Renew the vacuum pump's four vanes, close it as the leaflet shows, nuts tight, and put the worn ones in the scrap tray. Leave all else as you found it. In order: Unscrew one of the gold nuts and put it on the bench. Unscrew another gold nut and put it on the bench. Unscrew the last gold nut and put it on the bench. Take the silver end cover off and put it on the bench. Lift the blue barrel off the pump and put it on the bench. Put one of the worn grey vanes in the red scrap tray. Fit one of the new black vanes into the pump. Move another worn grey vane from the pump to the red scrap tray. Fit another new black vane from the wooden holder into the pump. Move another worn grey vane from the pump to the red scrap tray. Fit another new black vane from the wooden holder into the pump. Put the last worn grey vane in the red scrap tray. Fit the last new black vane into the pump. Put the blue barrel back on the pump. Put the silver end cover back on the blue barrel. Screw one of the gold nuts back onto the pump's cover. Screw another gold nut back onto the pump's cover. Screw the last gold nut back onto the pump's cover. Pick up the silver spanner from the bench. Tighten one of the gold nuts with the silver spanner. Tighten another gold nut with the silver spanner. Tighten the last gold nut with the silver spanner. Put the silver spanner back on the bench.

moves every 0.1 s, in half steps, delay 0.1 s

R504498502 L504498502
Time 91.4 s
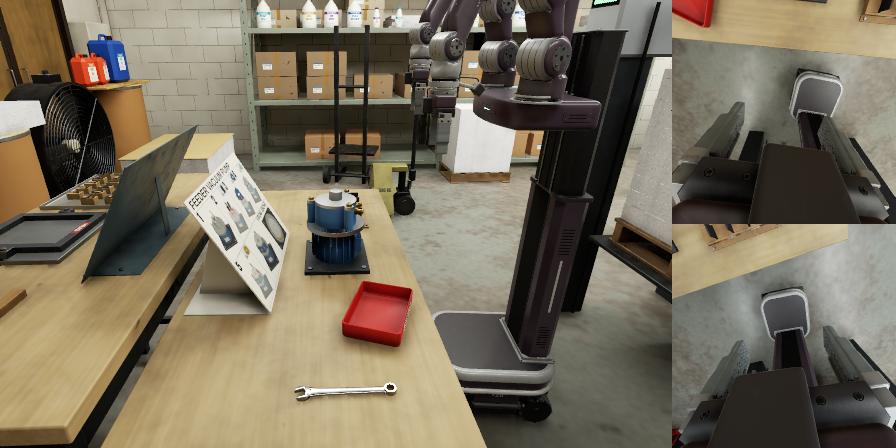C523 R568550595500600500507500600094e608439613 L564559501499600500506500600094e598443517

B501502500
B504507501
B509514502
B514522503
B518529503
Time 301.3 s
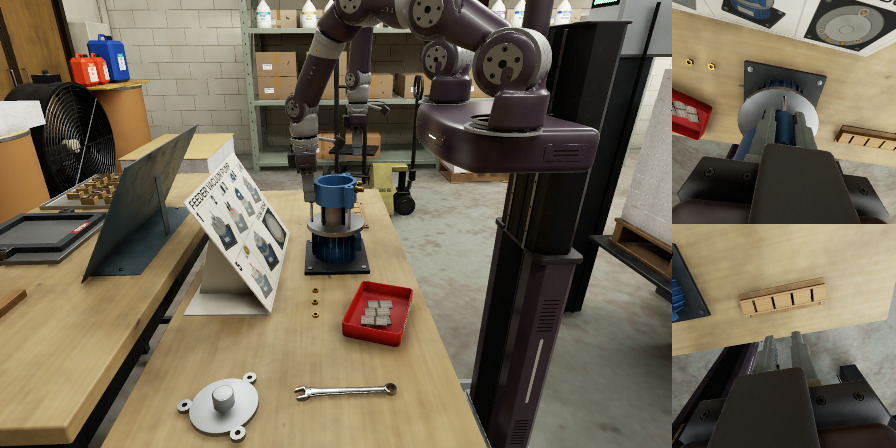C523 R518581577500600500498500600020e529455566 L482592499505600500496500600023e515479473

hold
hold
L505494498
hold
L504498497
L504508497
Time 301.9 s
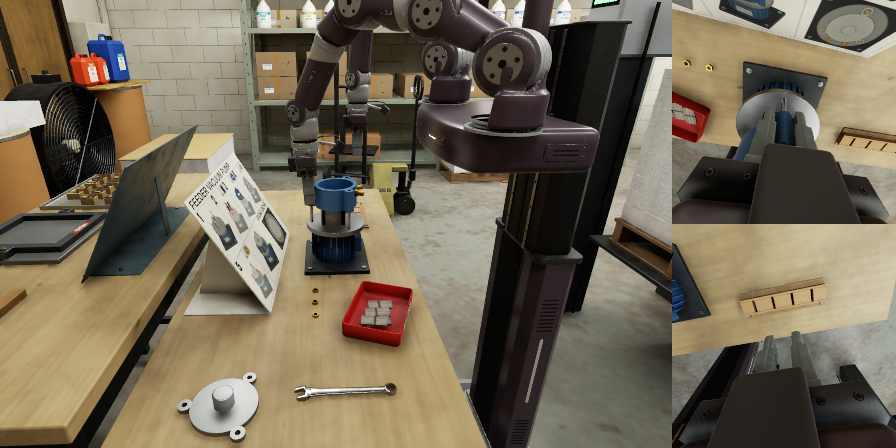C523 R518581576500600500498500600020e529455566 L482593499505600500496500600023e514481474

L504520497
L504528497
L504528497
L505526498
L505522498
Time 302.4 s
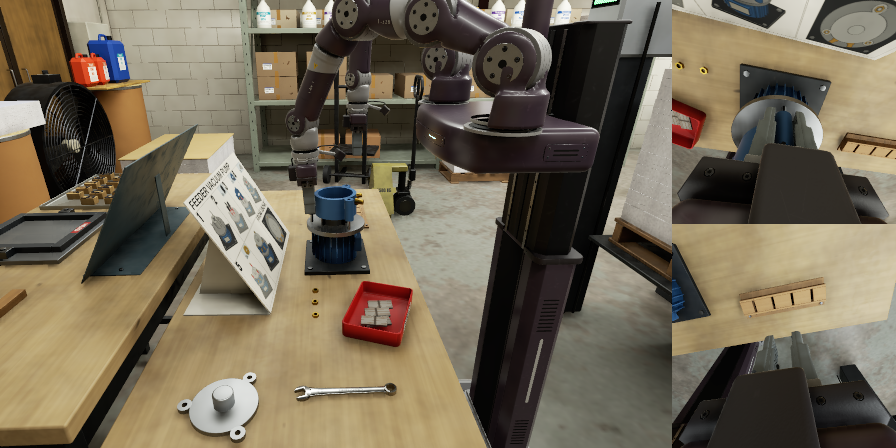C523 R518581577500600500498500600020e529455566 L482600499505600500496500600023e513486475

L504516497
L505510498
hold
L504496497
hold
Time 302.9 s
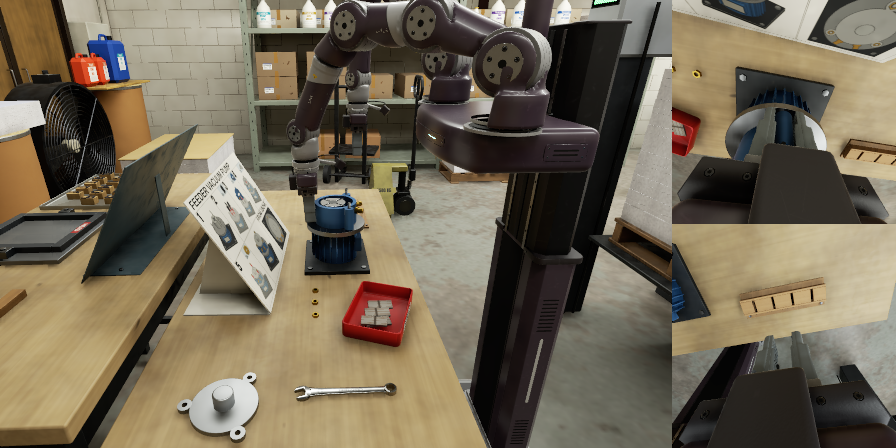C523 R518581577500600500497500600020e529455566 L482605499504600500496500600023e512491475

hold
L505500498500500500520
hold
hold
L501498498
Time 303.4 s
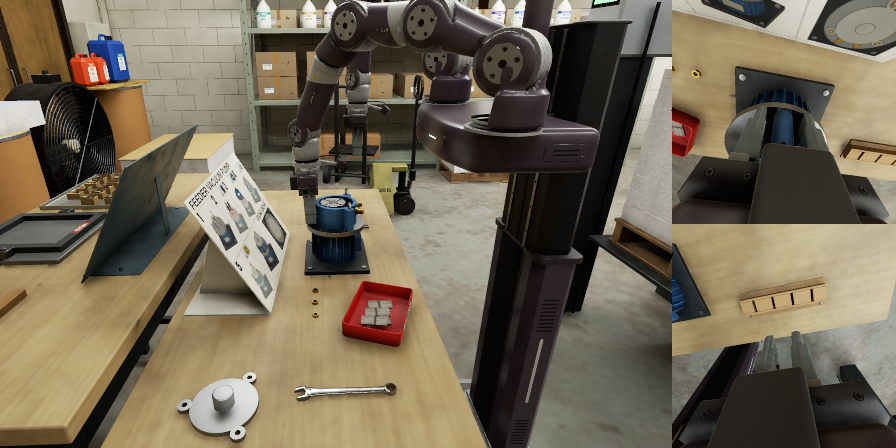C523 R518581577500600500498500600020e529455566 L483605499504600500496500600043e512491475

L501482498
L501456498
L504438497
L504432497
L501432498
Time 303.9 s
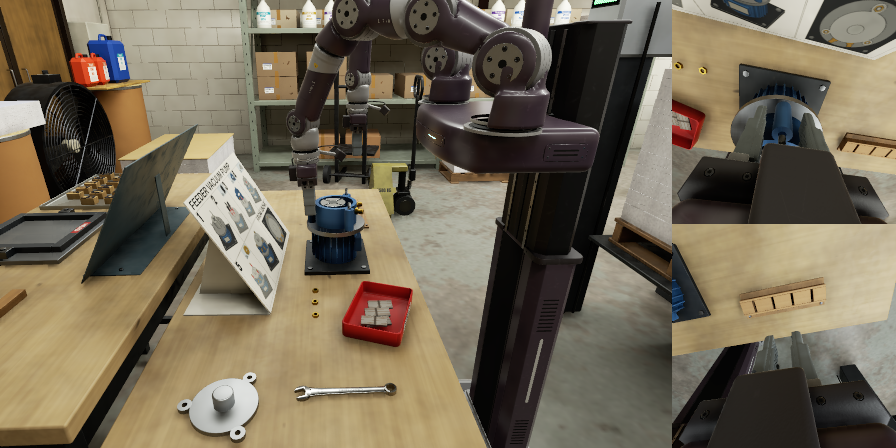C523 R518581577500600500497500600020e529455566 L483596499504600501496500600043e514481474

L501432498
L497448474498500499517
L487476433
L481496405500500500500
L479502395
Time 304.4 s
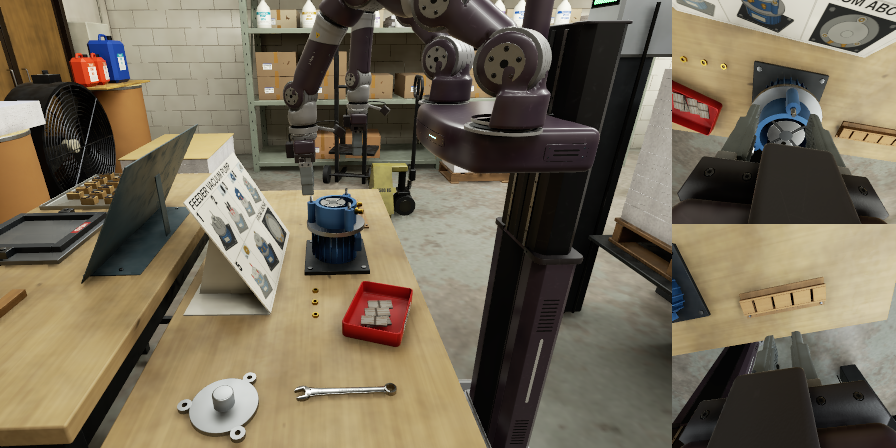C523 R518581577500600500498500600020e529455566 L481583492504600500496500600060e515472468

L482510394499500502500
L482522399
L481528401
L481532401
L481534401499500502500
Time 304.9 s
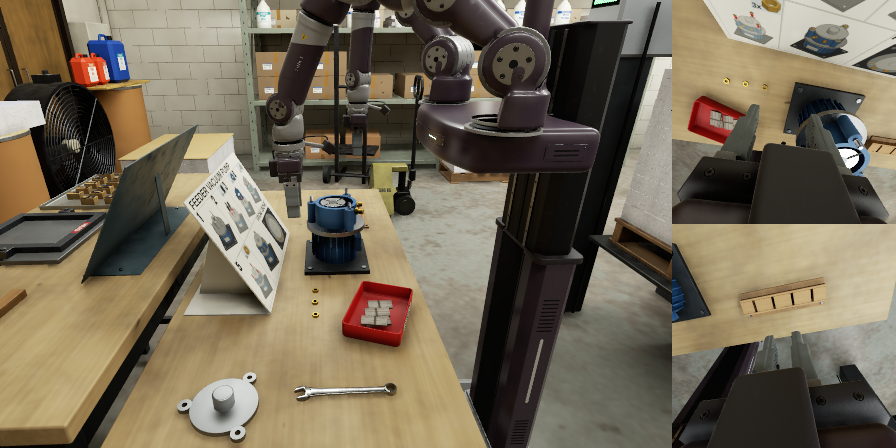C523 R518581577500600500497500600020e529455566 L475588465504600501496500600060e508472452

L482534399
Re501500498 L482534399e471526438
L481534401
L481534401
L481532401498500504500
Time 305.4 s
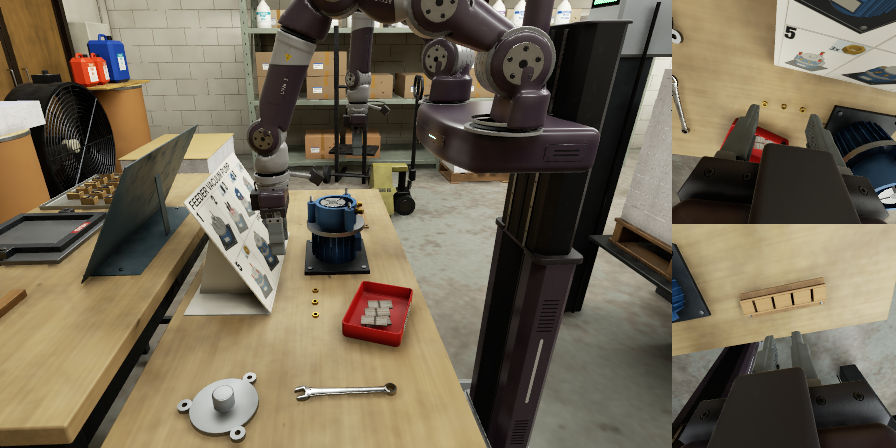C523 R518581576500600500497500600020e529455566 L469597438504600501496499600060e501479435

L481534401
L481534401
L480534402499500502500
L481534401
L479534400498500504500
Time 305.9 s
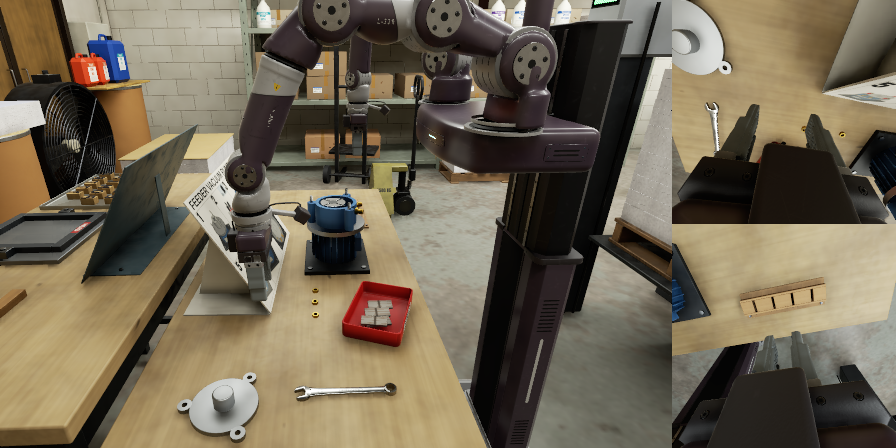C523 R518581576500600500497500600020e529455566 L463607411503600501496499600060e498490417

L479534400
L478534401
L480534402
L480534407498500504500
L481534414
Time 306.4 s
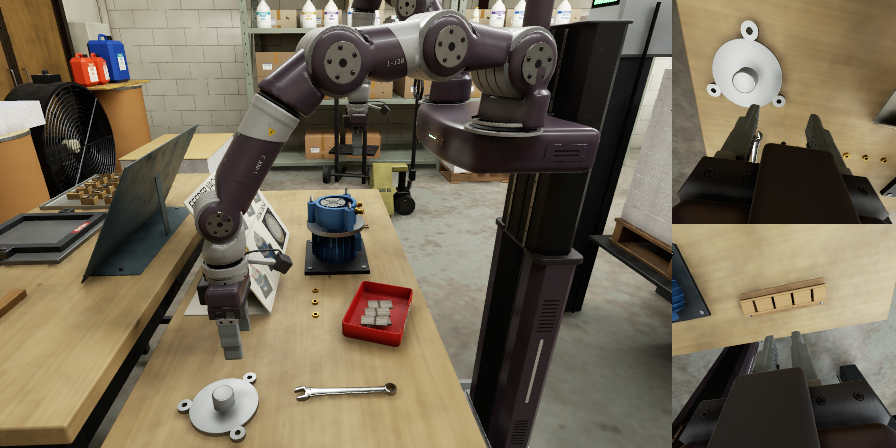C523 R518581576500600500498500600020e529455566 L457617381502600501496499600060e501512398

L489530438
L497528471
L500520496
L502508501
hold
